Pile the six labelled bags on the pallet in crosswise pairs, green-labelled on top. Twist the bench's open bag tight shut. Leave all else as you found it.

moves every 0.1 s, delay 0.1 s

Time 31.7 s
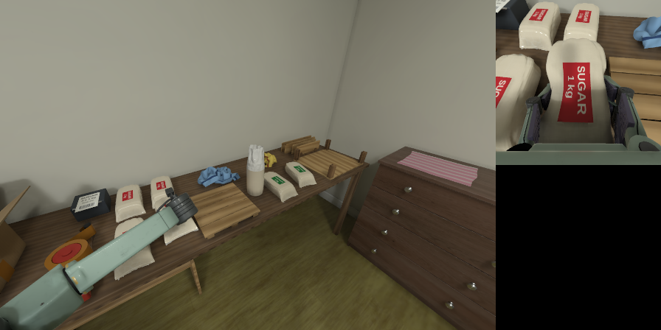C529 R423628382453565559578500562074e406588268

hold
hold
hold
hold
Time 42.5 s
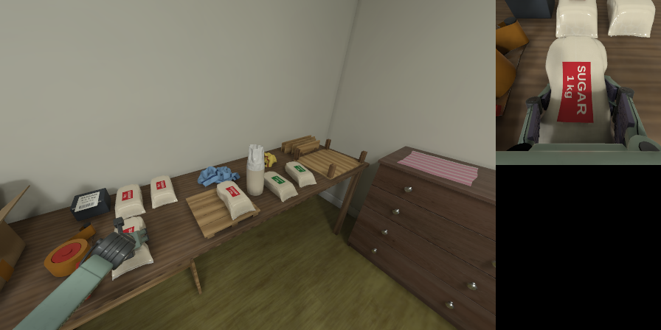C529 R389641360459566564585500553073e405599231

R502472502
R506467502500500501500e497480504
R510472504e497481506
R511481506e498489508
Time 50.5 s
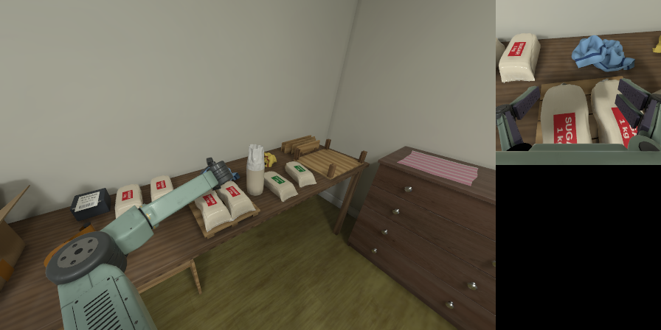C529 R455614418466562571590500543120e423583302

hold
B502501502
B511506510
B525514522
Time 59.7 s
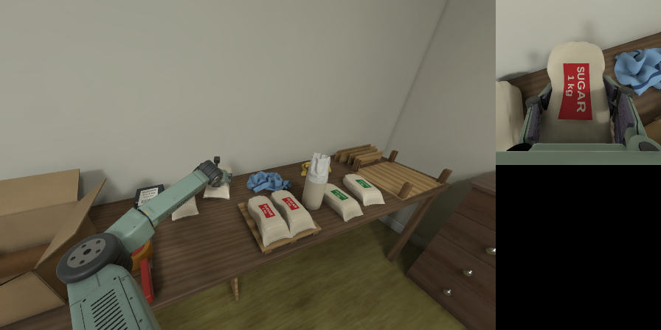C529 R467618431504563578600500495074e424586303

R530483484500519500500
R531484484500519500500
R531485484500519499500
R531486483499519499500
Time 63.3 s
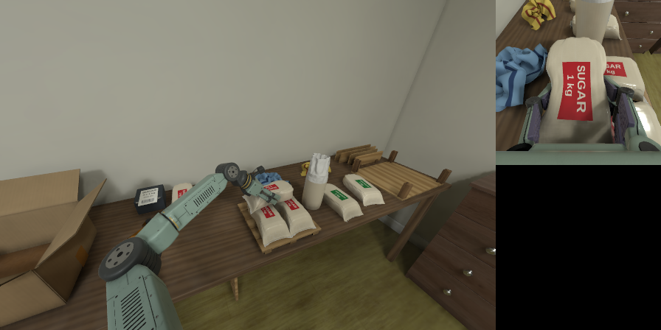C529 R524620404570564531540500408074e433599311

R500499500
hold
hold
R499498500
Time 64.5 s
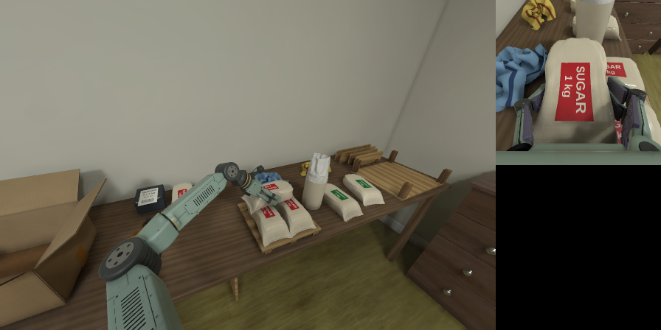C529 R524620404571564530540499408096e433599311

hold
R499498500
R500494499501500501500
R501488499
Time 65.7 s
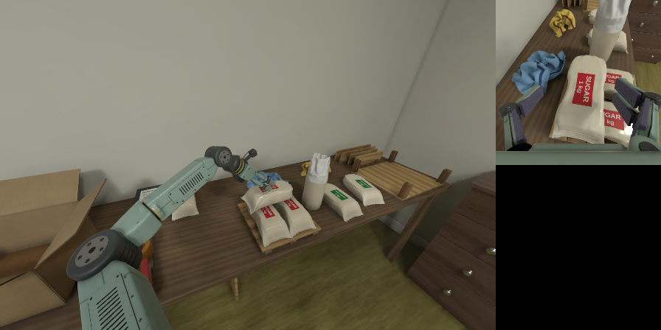C529 R512601405563564544558500418117e427586306

R457497503500482500500
R456500503500482500500
R455502504500482500500
R453504504500482500500
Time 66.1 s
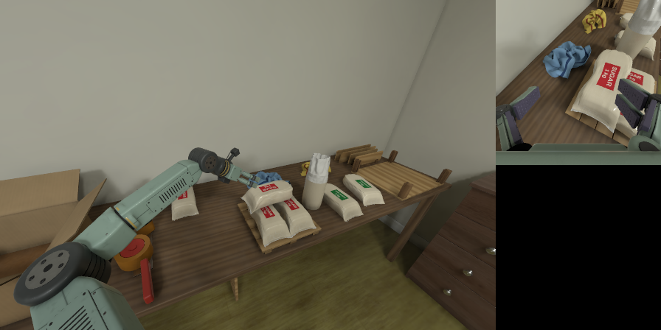C529 R493600406549563560578500437120e418582295

R453506504500482500500
R453507505500482500500
R453509505500482500500
R453511505500482500500
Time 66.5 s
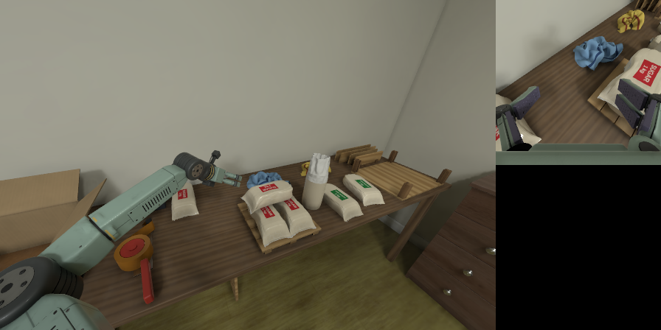C529 R473602408531563571592500460120e413580286

R453513506500481500500
R453514506500481501500
R454516506500482501500
R454518507501482500500
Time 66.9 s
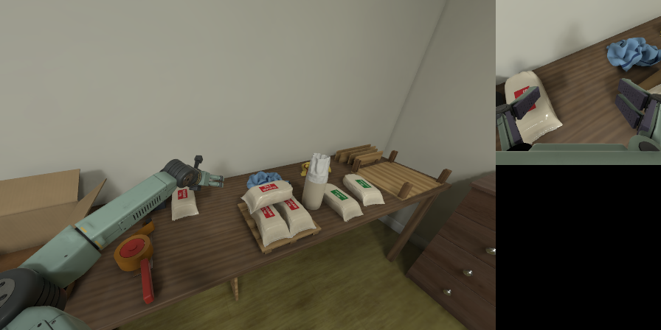C529 R452608410510563577599500487120e410579281

R454520508501482500500
R454522508500482501500
R459523508500483501500
R464522509500484500500
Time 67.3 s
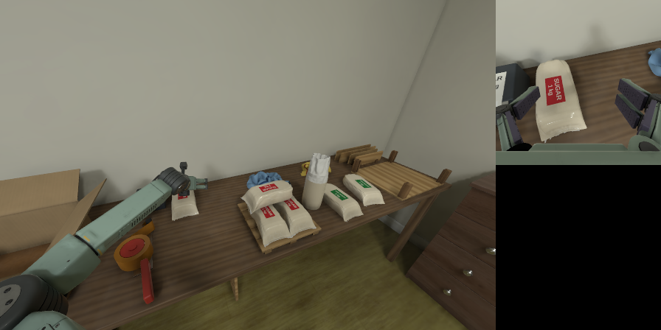C529 R432617414489563577599500513120e410583280

R471521507500487500500
R480517506500491501500
R488514504500494501500
R493512502500496500500
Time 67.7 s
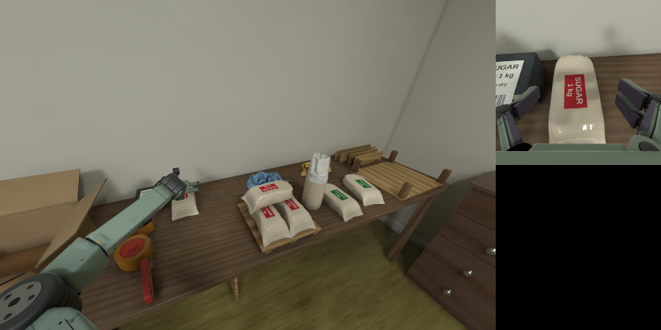C529 R421625417476563574595500530120e411588283

R496508501
R500504501
R501501500
hold
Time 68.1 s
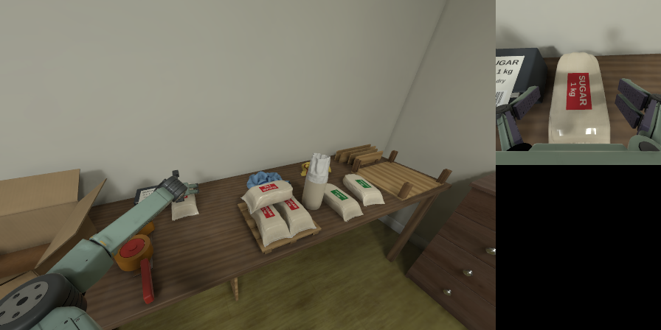C529 R420628417475563574595500533120e412590284

hold
R500501501500499500500
R500505503
R499511506501498501500
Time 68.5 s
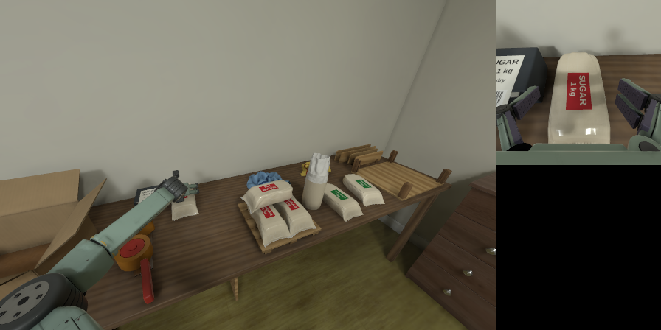C529 R420628417474563574594500533120e412590285

R497518508
R497523510500499500500
R497521508
R498517507
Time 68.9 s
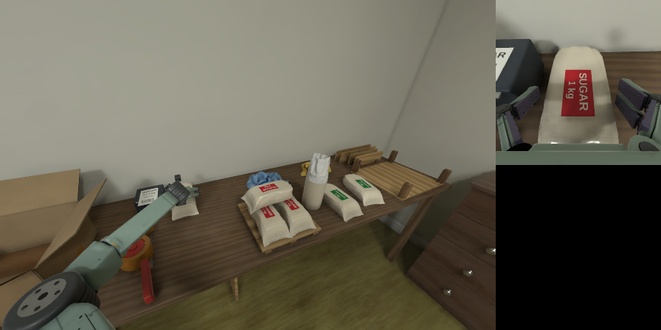C529 R419637421472562573594500535120e414595288

R497513505
R499511504
R499506502
hold
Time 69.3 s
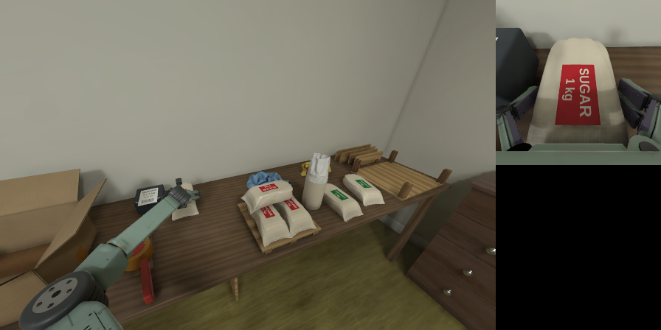C529 R418642423472562573594500535120e416598290

hold
R500500500500500500460
R500500500500500500460
R500500500500500500460
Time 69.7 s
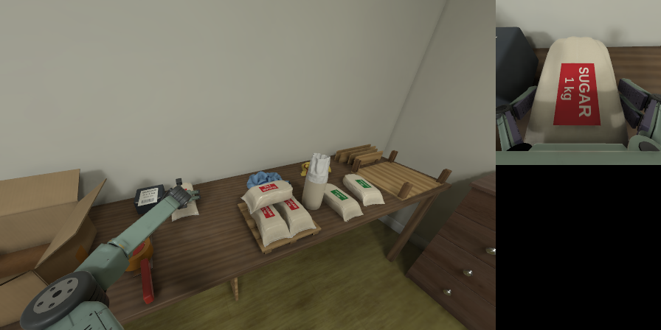C529 R418642423472562573594500535118e416598290

R500501500500500500460
R499501500500500500490
R500501501501500500490
R500502501501500500490
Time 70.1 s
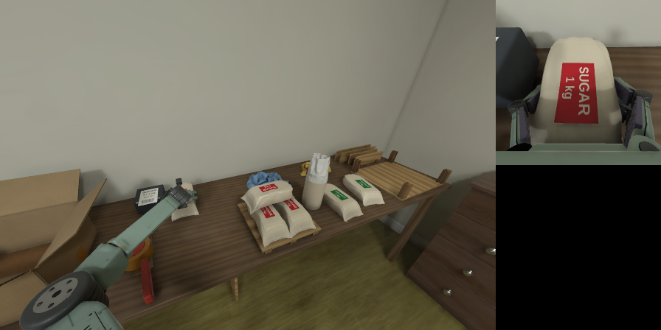C529 R418642423472562573593500536101e416598290

R500502501500501500490
R499502501500501500490
R499503501500500500490
R499503501500500500490
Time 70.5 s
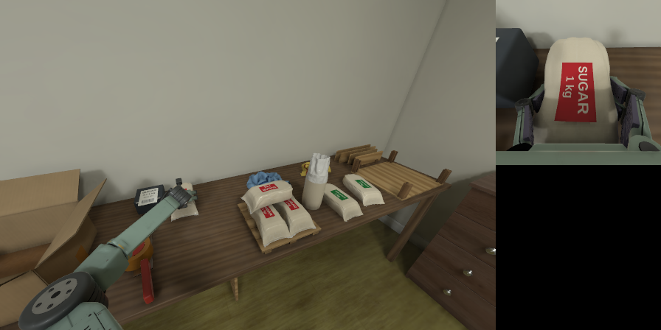C529 R418641423472562573594500535091e416598290

R499503502500500501490
R498504502500500500490
R498504502500500500490
R498504502500500500490
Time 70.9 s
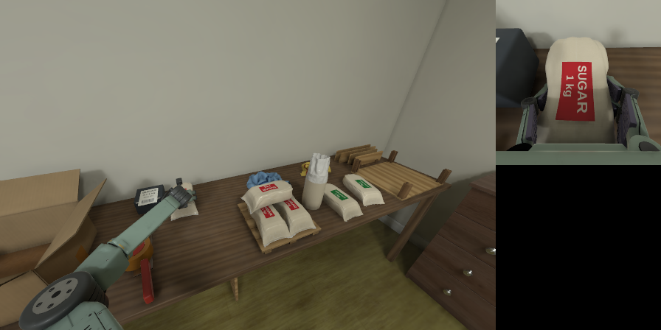C529 R418641423472562573593500536080e416598290

hold
hold
hold
R498503501
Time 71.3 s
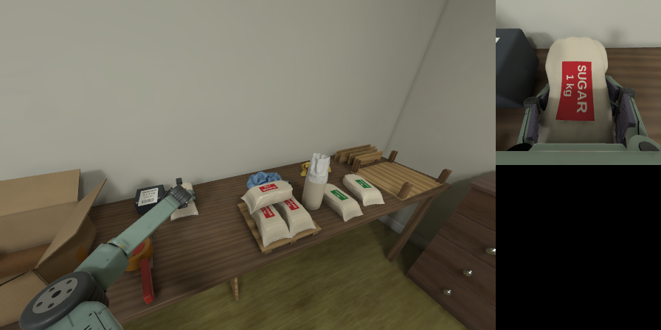C529 R418641423472562573593500536078e416598290

R498499501500500500490
R498493502
R499487502500500501494
R500481502501501501500
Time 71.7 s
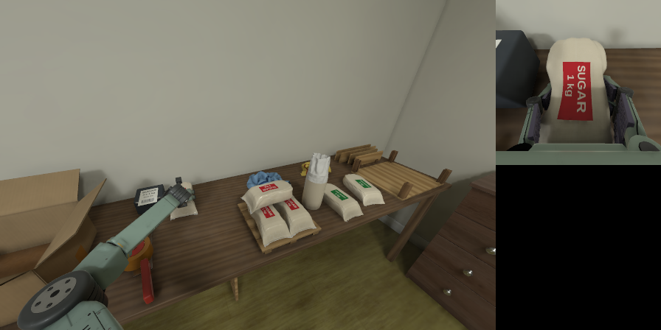C529 R418640422472563573593500536073e416597289

R503473501501502500500
R506469499501502500500e497481499
R510469498501503500506
R511477497500504500500
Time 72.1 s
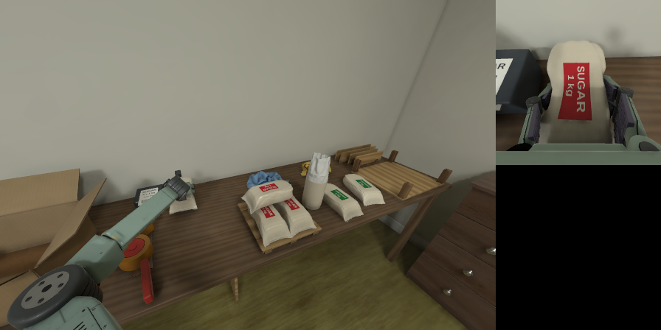C529 R420630423474562574594500533074e415592289

R507488498500503500500
R502495499
hold
hold
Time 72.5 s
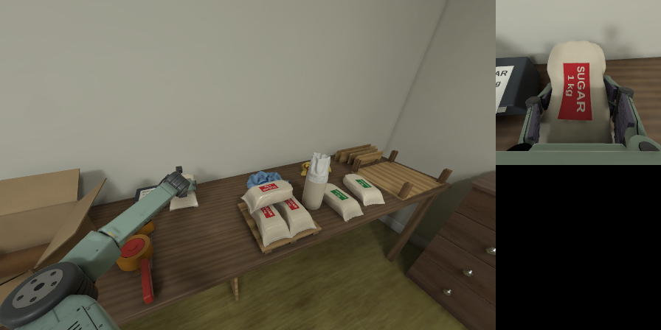C529 R422626422477562575595500530074e414589289

hold
hold
hold
R500496499
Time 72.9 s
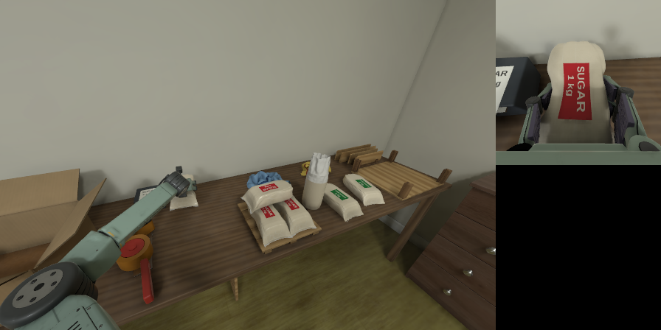C529 R422626422477562575595500530074e414589289

hold
hold
hold
hold
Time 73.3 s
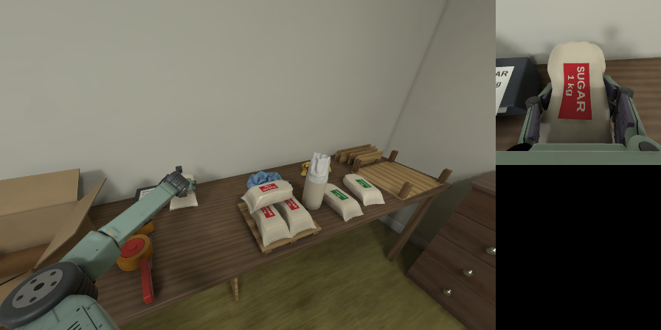C529 R422626422477562575595500530074e414589289

hold
hold
R508490498500503501500
R517481496500506501500
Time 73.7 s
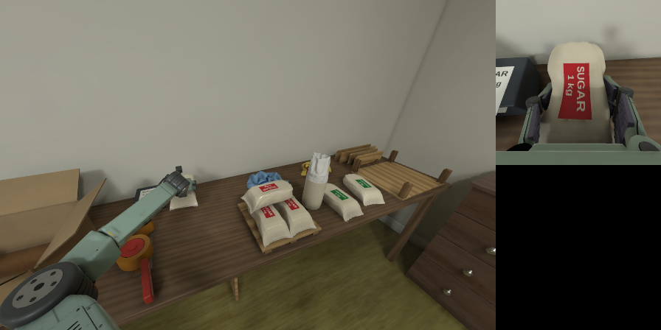C529 R422626422477562575596500530074e414589289

R528471493500511500500
R536467490500514500500
R541467488500516500500
R543468486500517499500
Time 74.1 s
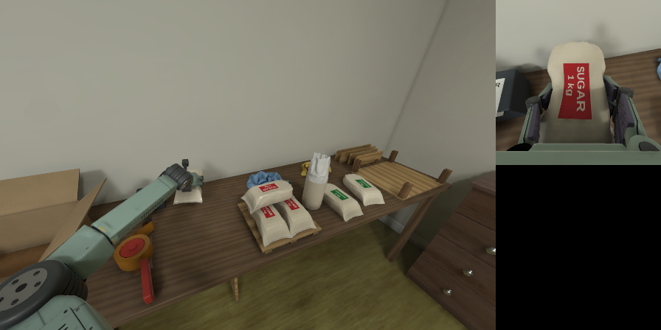C529 R435615419489562577599501513074e413584287

R544469483500517499500
R545471482499517500500
R547474480499518500500
R546476479500518500500
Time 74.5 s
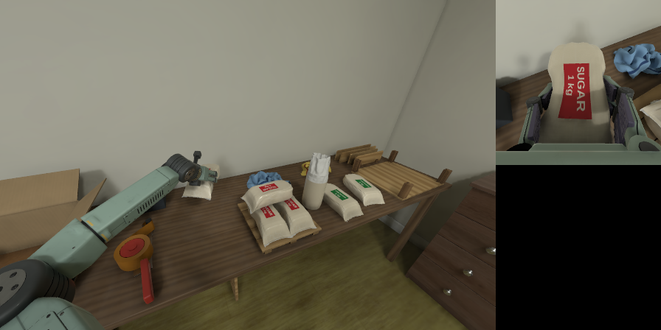C529 R455603413510563577599501487074e412578284

R546478478500518500500
R548479477499519500500
R549482476499519500500
R549485475500519499500
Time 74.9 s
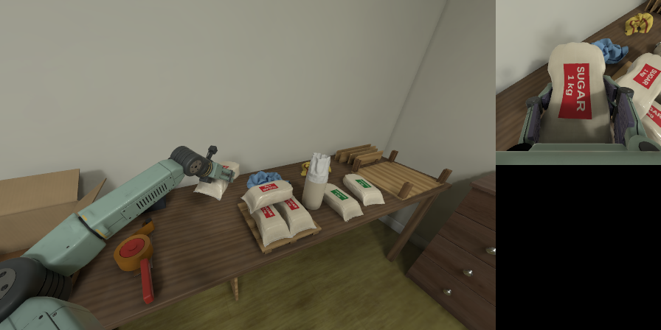C529 R475595403529564571592501461074e412576283

R548488476500518499500
R548490476499518500500
R548493476499518500500
R549496475500519500500
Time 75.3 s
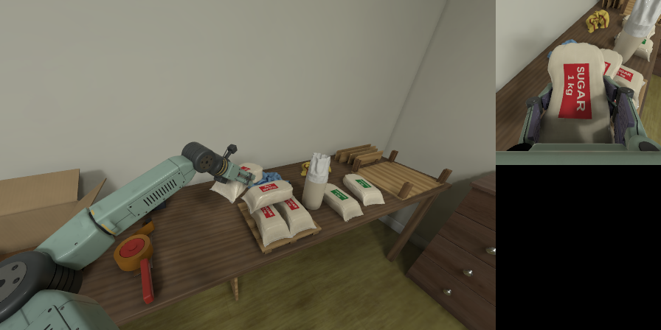C529 R496591393547565560578501438074e414576287

R549501476500519500500
R549505478500518500500
R549511479500518500500
R547517481500517500500
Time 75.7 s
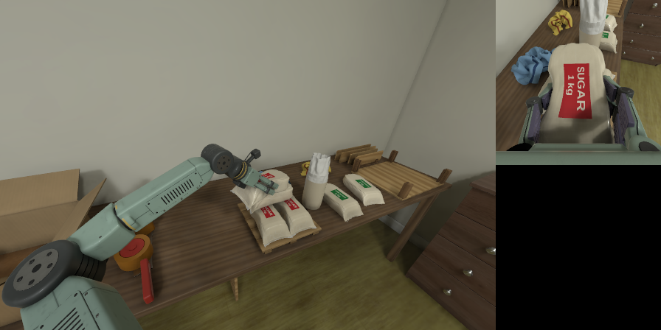C529 R515593384559565547561501421074e418579294

R541525486500515499500
R533530490500512499500
R519533495500507500500
R506531498
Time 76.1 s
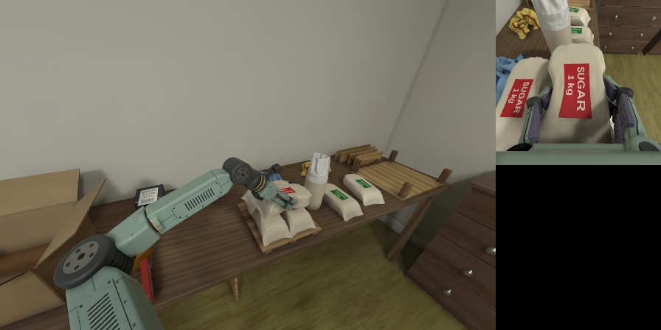C529 R535606378569566531540500409074e424587303

R500526499
R499518499
R499513499
R499510499
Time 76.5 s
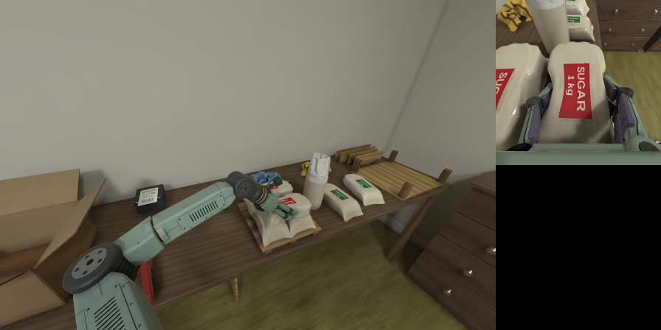C529 R535616378569566530540501408074e424593303

R499506500
R499502500
hold
hold
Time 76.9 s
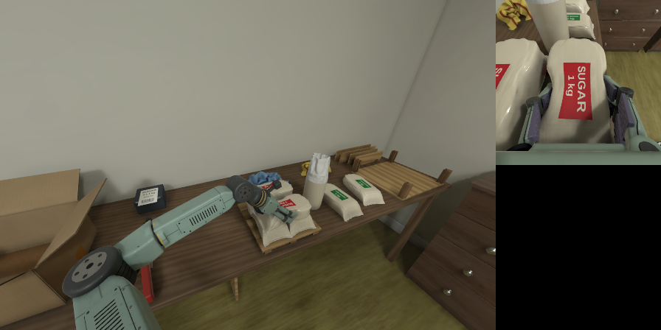C529 R535619378569565531540501408074e424595302

hold
hold
hold
hold
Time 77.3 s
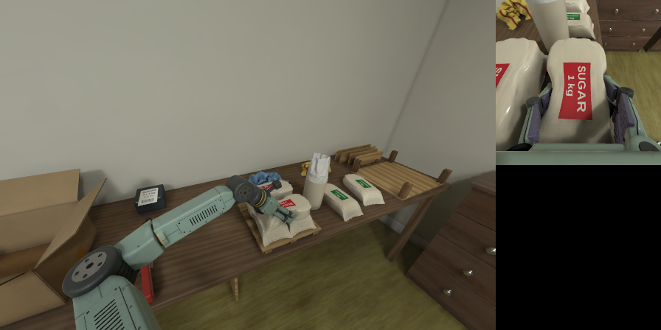C529 R535619378569565531540501408074e424595302

R499498500500500500500
hold
hold
hold
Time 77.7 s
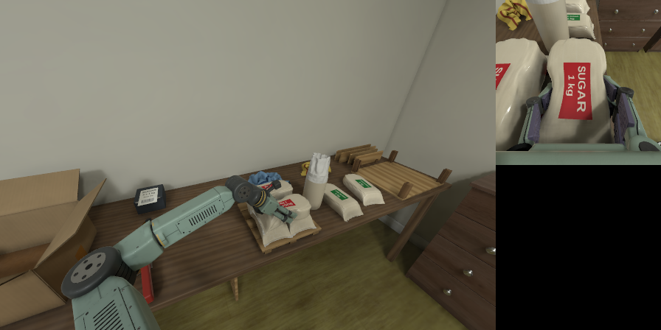C529 R535619378570565531540501408074e424595302

hold
R499498500500500500500
hold
hold
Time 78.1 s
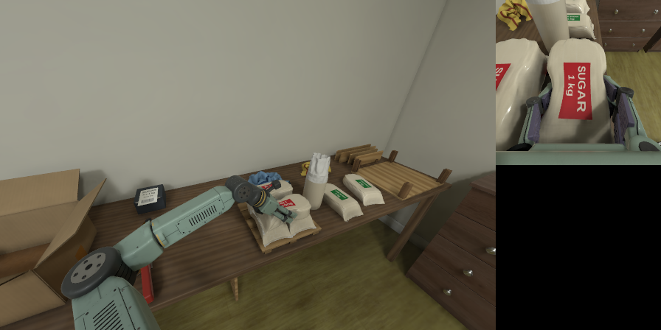C529 R535619378570565531540501408074e424595302

hold
R500500500500500500529
hold
hold
